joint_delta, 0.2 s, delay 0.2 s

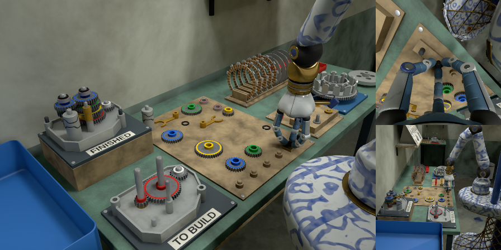R joints -3 12 -3 143 2 24 -123, 337 1 27, 1 0 -100, -52 85 -1, 15, tips 0 -15 147, 14 8 147, -13 7 147. Torso joints 499. Base. Camera -231 552 528, 79 -34 -51, -42 -91 -3

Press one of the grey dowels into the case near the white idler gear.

R501504501501501495499485t500506500i494496500m506496500 B500500500
